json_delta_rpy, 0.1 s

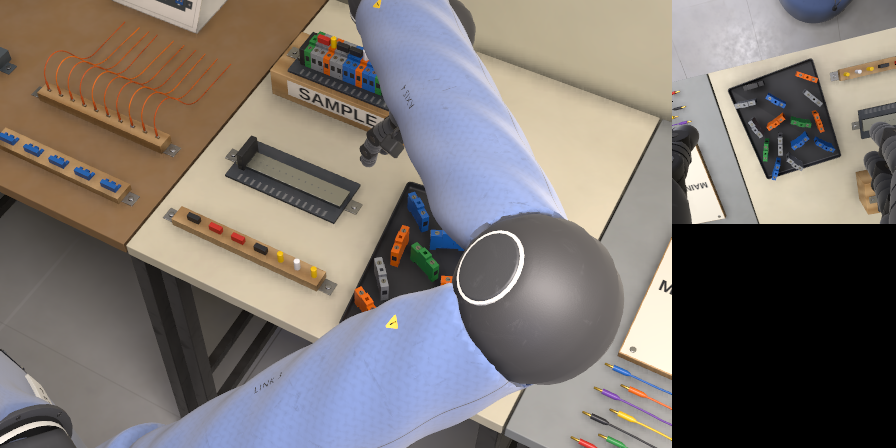R 674 -167 1136, 0 0 -100, 0 100 0, 152, tips 0 -91 177, 15 90 178, -15 90 178. Base. Camera 27 -706 2181, 40 44 -80, 72 -69 -2

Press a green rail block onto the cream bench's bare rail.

{"arm": {"position": {"x": 7.7, "y": 6.0, "z": -9.5}, "rotation": {"roll": 0.0, "pitch": 0.0, "yaw": 2.1}, "grip": 0.89, "thumb": {"thumb_x": 0.0, "thumb_y": 2.6, "thumb_z": 0.2}, "index": {"index_x": 0.0, "index_y": -2.7, "index_z": 0.2}, "middle": {"middle_x": 0.0, "middle_y": -2.7, "middle_z": 0.2}}}
